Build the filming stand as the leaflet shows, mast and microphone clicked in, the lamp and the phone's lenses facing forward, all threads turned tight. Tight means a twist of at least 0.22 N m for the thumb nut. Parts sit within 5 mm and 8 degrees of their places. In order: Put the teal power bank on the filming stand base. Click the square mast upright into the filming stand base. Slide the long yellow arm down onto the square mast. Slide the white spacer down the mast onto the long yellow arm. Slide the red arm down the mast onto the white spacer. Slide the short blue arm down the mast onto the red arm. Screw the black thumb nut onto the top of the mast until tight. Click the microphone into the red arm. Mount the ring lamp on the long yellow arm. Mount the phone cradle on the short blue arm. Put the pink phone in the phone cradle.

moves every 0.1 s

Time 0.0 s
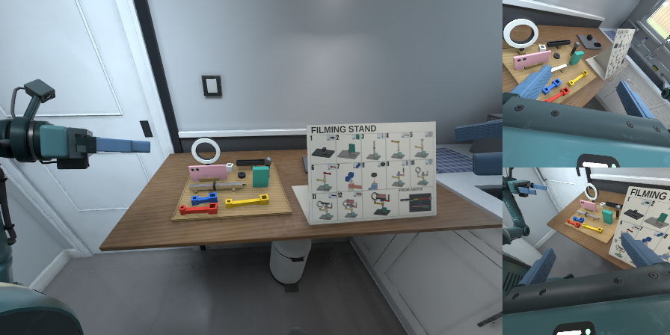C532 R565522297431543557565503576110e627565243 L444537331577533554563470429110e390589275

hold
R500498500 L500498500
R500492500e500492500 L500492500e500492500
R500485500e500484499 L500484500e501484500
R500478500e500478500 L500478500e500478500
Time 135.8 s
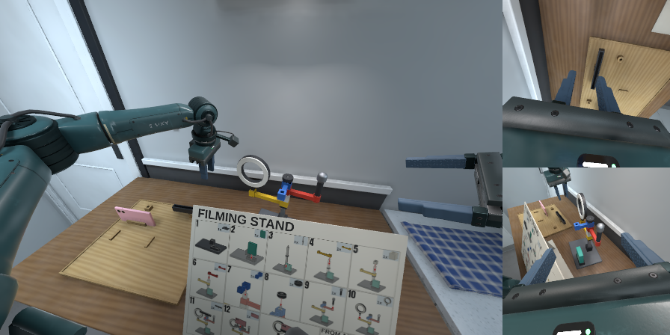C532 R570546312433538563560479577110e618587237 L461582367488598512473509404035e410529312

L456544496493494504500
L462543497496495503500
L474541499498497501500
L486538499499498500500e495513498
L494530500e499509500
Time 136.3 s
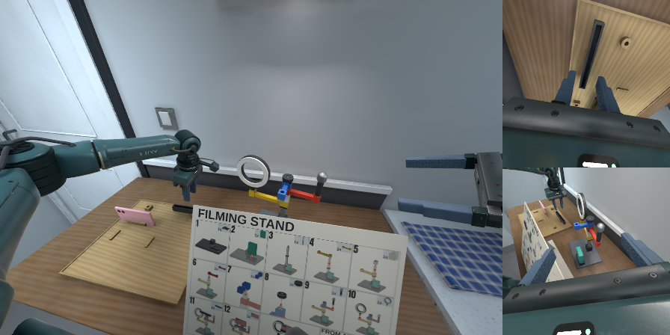C532 R570546312433538563560479577110e618587237 L444605366483599503480500402035e403539309

L498521500e501506501
L500510500
L501503500
hold
hold
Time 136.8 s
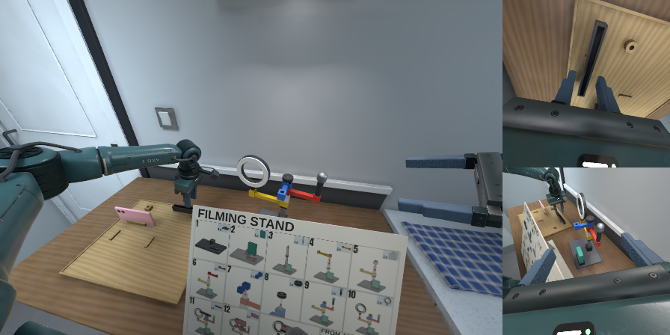C532 R570546312433538563560479577110e618587237 L443610366483599503481500402035e403540310

L499505499
L497512498
L496520498
L497523499500500499500
L499520499
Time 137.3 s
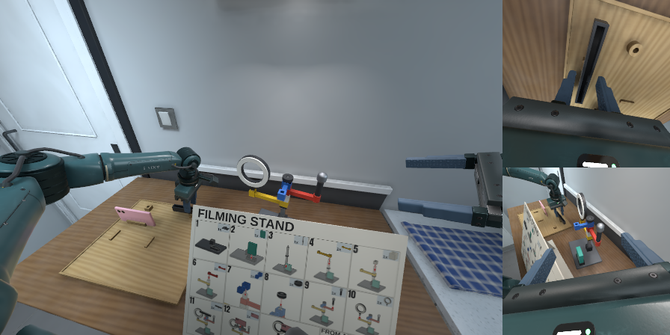C532 R570546312433538563560479577110e618587237 L442618365484599503481500402035e403543309

L500514500
L500507500
L500502500
hold
L500500500500500500465
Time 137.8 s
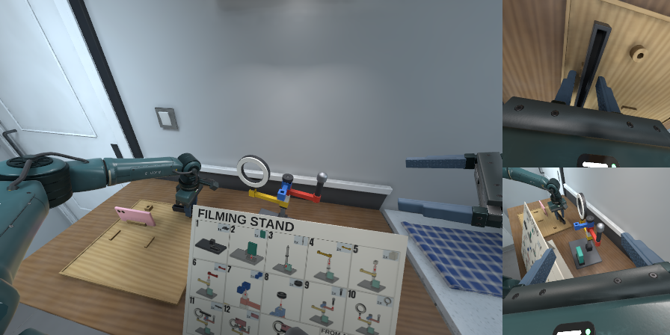C532 R570546312433538563560479577110e618587237 L442622365484599503481500402034e403545310

hold
hold
hold
hold
hold
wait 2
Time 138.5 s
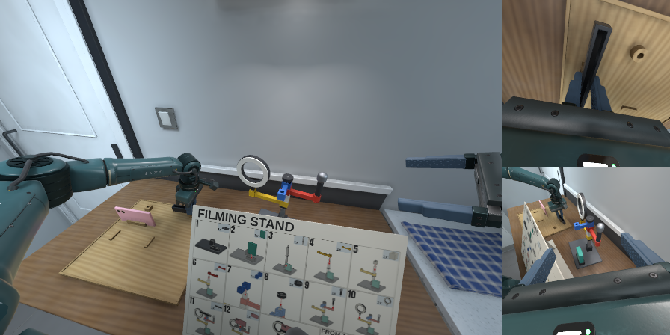C532 R570546312433538563560479577110e618587237 L442622365484599503481500402016e403545310

L500493500
L501484500
L503471500
L508462498
L522459494501502499500
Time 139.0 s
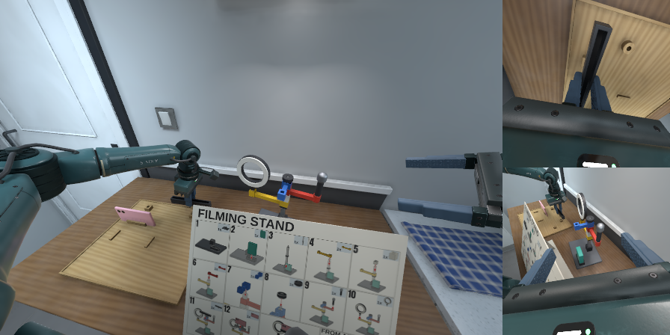C532 R570546312433538563560479577110e618587237 L445608365484599504480501402016e402541309

L535460491503504498500
L545463489506505496500e507483503
L551467488510506493500e506484502
L553468488511506491500
L553468488511506490500
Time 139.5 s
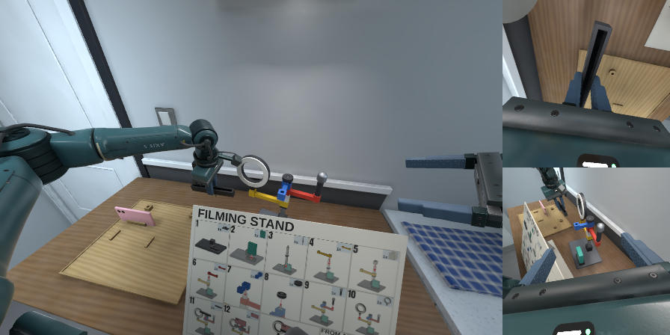C532 R570546312433538563560479577110e618588237 L470589358497598521471519406016e406533311

L553467488508506491500
L551468486503506495500
L551468484497505500500
L549469483492503505500e552476514
L548469483489502509500e562474511
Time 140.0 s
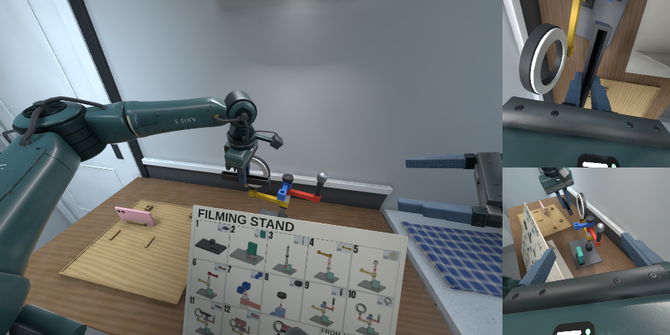C532 R570546312433538563560479577110e618587237 L498572350499598518464516408016e423524316

L547469483489502512500e568480507
L547469483491502511500e569483501
L545474483493503509500
L537492487496503505500
L526513492
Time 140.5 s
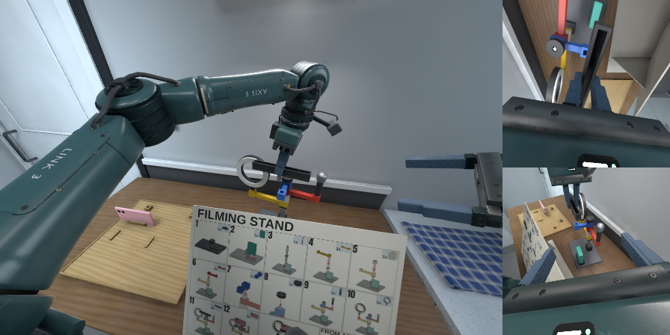C532 R570546312433538563560479577110e618587237 L520561342484599505459498409016e456516317

L513521497500501500500
L504518499
L500510500
hold
L500500500
hold
L500501500
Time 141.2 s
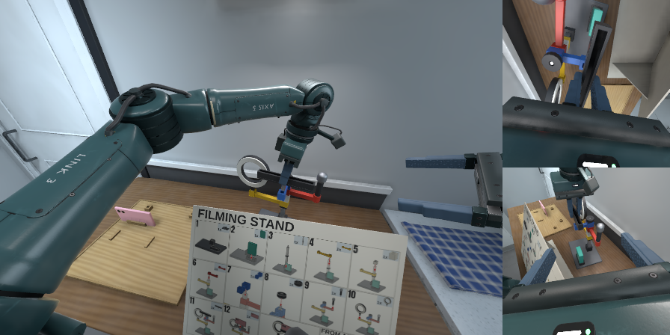C532 R570546312433538563560479577110e618587237 L522568341484599505458498409016e459519317

L499504502501499500500
L499508503501498501500
L499509502
L500510501
L500510500
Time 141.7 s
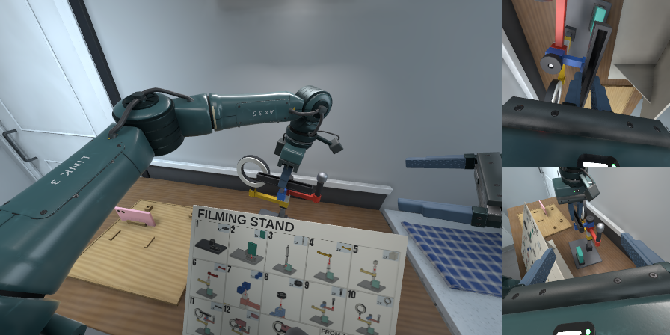C532 R570546312433538563560479577110e618587237 L522571342483598506460498409016e459521318

L500510500
L500509500
L500508500
hold
L500501500
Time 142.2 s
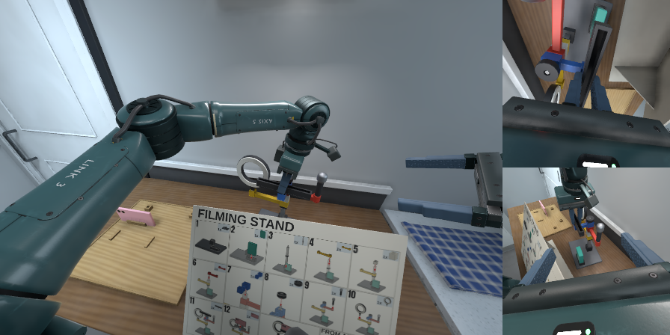C532 R570546312433538563560479577110e618587237 L522576342483598506459499409016e459523319

hold
hold
hold
L500501500500500500511
hold
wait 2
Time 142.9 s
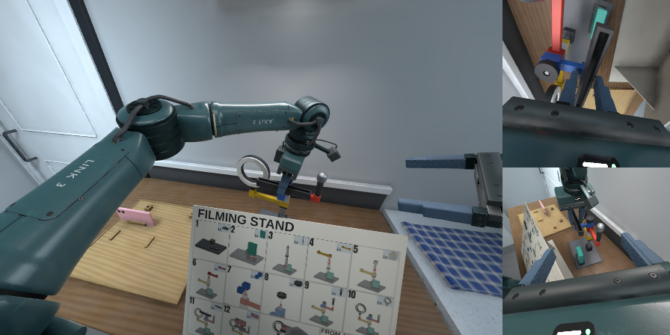C532 R570546312433538563560479577110e618588237 L522576342483598506459498409027e459523319

L500496500
L500489500
L497477501
L493465501
L480469502501499498500
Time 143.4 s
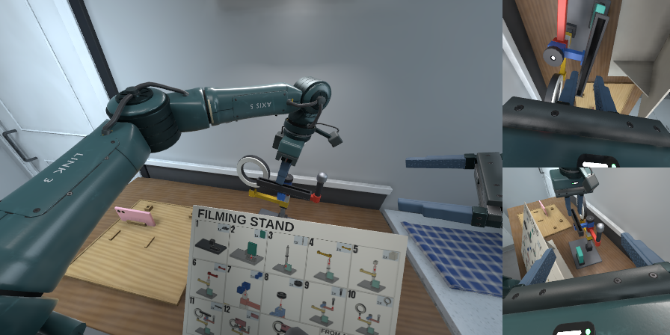C532 R570546312433538563560479577110e618588237 L520565342483598506459499409027e458519317

L461485506503499495500
L447503509506499492500
L443513510510499488500
L443518510511499487500
L444518509511500490500e427516480
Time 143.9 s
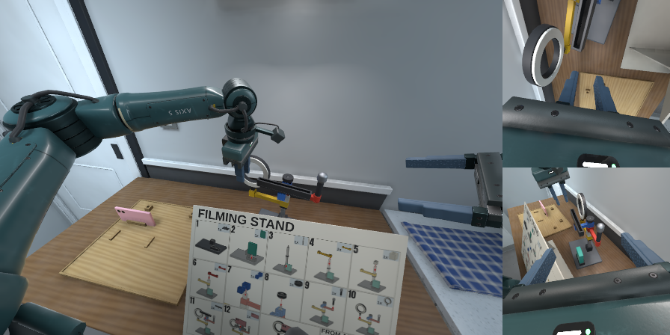C532 R570546312432538563560479577110e618588237 L492568347502598521463521409027e422522316

L443518509508499494500e436515475
L440519509505498498500
L439519508503497502500
L439520508502496503500
L439519508502496503500
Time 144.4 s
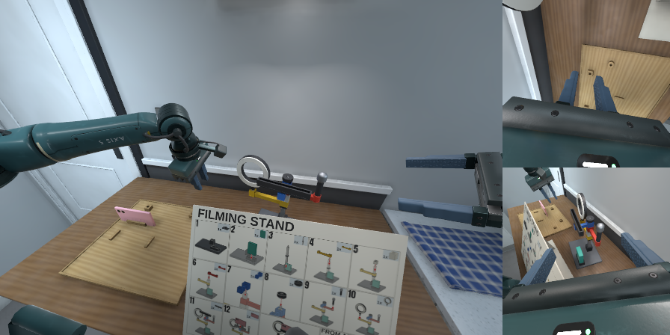C532 R570546312433538563560479577110e618587237 L459579352502595530468529410027e394530301

L439519508502497503500
L439519507501497504500
L439519507500496505500e477509471
L438519506497495506500
L438519505491494507500
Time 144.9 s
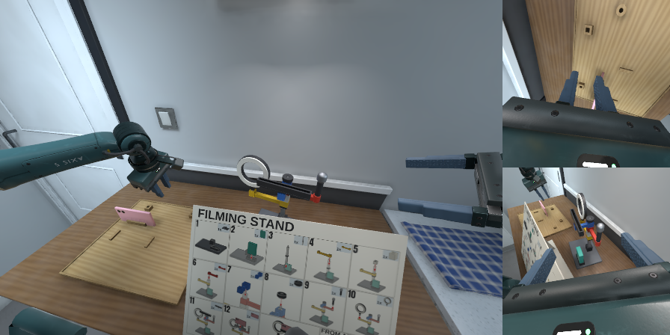C532 R570546312433538563560479577110e618587237 L426589356492596527472524407027e380537286

L438521503486494507500
L439520503484494506500
L442520503486495505500
L449520503491496503500
L463520503496497501500
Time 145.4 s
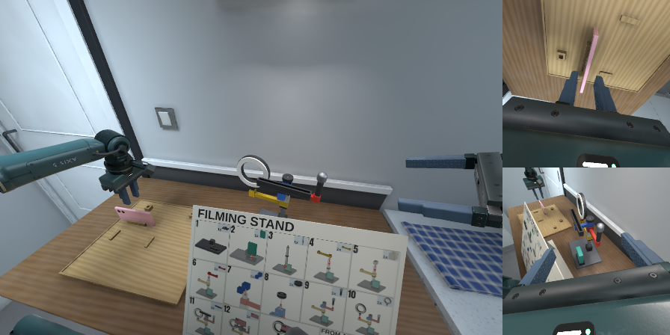C532 R570546312433538563560479577110e618587237 L396600357483599504480500402027e379540285

L482518502
L495513501
hold
hold
hold
hold
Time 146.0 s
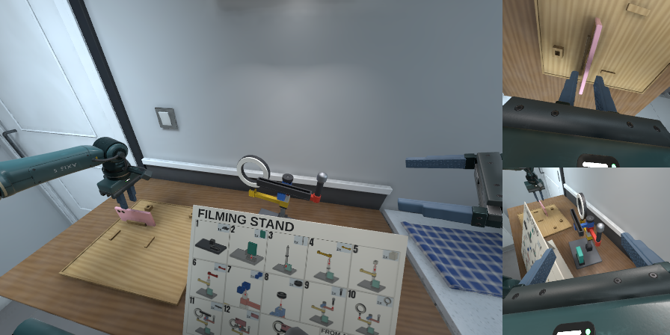C532 R570546312433538563560479577110e618587237 L393605358483599503480500402027e379541285

L499505500
L498511500
L498518499e503501503
L499524499499500501500e503501504
L499526500
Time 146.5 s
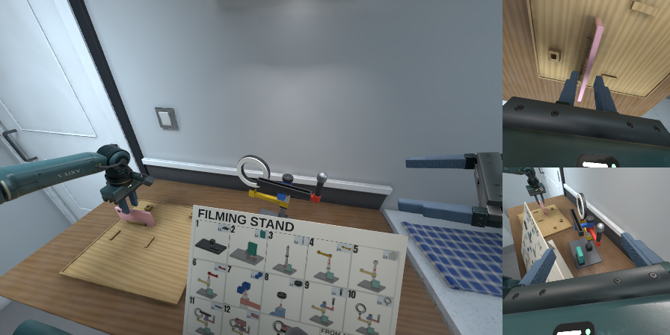C532 R570546312433538563560479577110e618587237 L392612358483598503480500402027e380542286

L500525500500500500500
L500519500
L500513500
L500506500
hold
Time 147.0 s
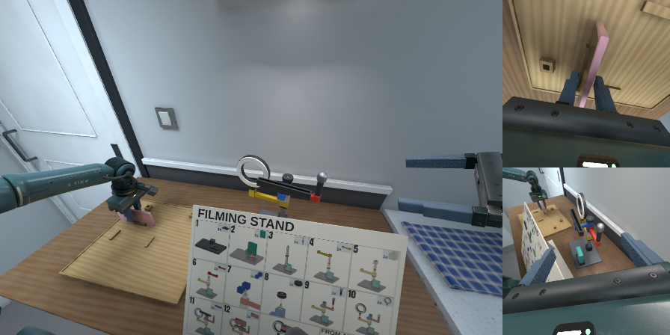C532 R570546312433538563560479577110e618587237 L392621358483598503480499402027e381544287

hold
L500500500500500500473
hold
hold
hold
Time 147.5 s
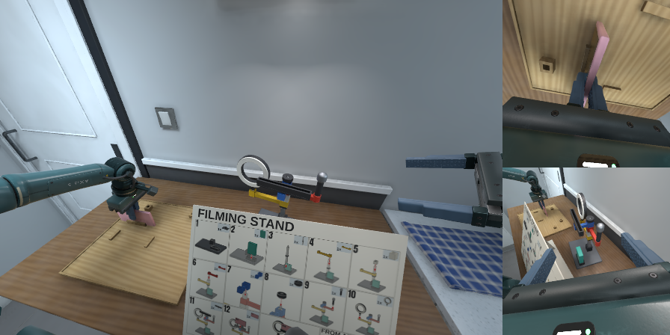C532 R570546312433538563560479577110e618587237 L392621358483598503480499402008e381544287

hold
hold
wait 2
L500492500
L501483500
L505470500
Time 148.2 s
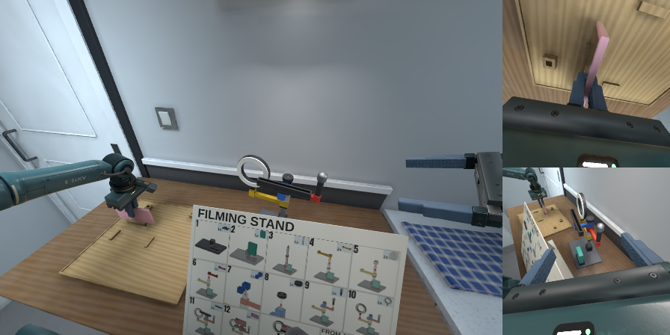C532 R570546312433538563560479577110e618587237 L393616358483598503480499402008e380543287

L511461499
L527459498502501500500
L542464497506503499500
L553469497511505497500
L557473497514506495500e499493497
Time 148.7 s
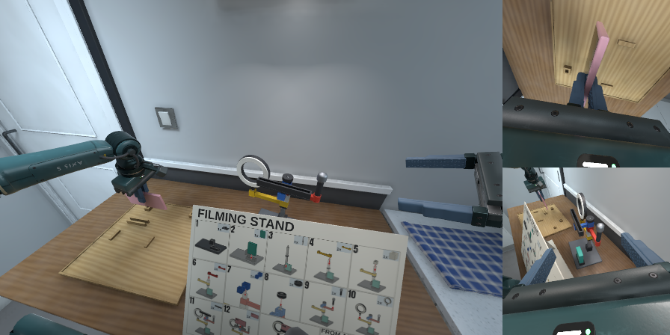C532 R570546312433538563560479577110e618587237 L412597356486598516475512404008e379540285

L559474497515506494500
L560473497513506493500
L560474496507505493500
L560474494502504494500
L559474493500503496500e522484527
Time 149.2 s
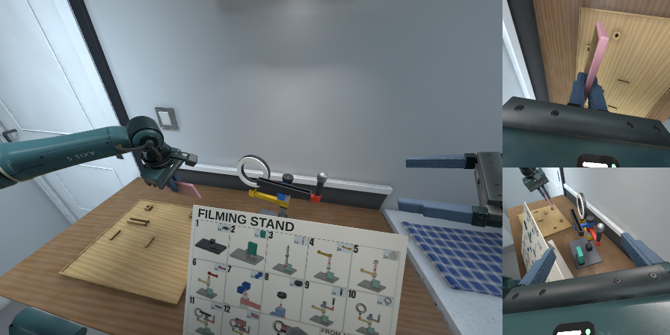C532 R570546312433538563560479577110e618587237 L444583353498595531469529409008e383536290

L558474493499503497500e527482529
L558474493498504497500e532483530
L558475493497504497500e535481528
L559474493498503497500
L558474493498503498500
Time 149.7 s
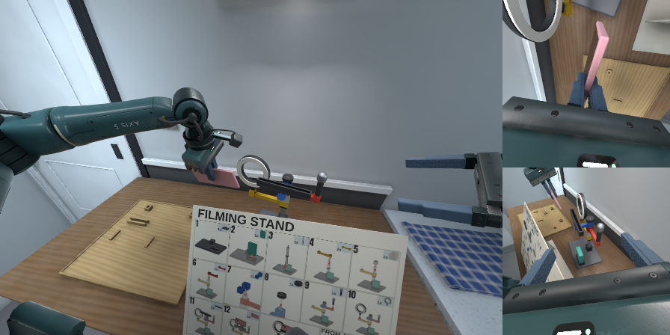C532 R570546312433538563560479577110e618587237 L476569350504596528465527410008e401525306

L557474492496502501500
L555475491493501505500
L555475491490501509500
L555474490489501512500
L555475490491501512500e580476500
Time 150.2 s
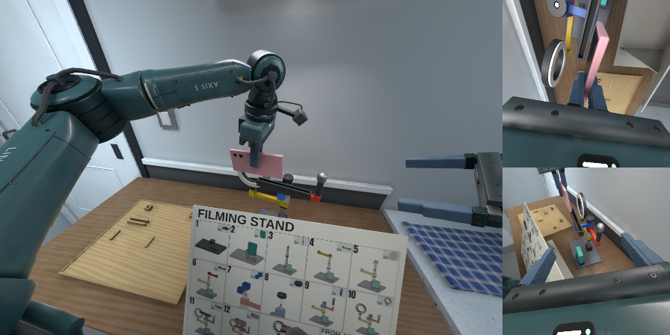C532 R570546312433538563560479577110e618587237 L506555344490599511461507408008e436515316

L552480491493501510500e574477490
L541497494497501506500e554491492
L529516496e532505498
L514523499500501500500
L504519501
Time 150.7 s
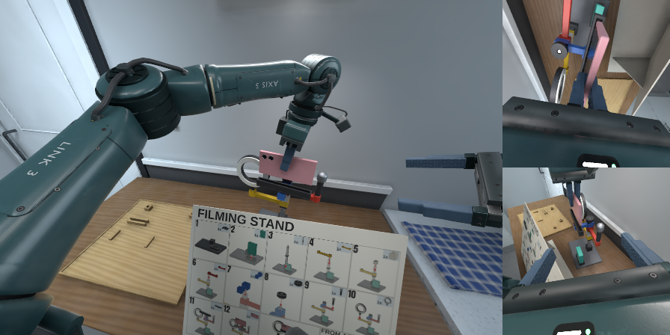C532 R570546312433538563560479577110e618587237 L522558342482598507459499409008e461512314

L500510501
hold
hold
hold
L499503500500501500500
L499507500500502500500
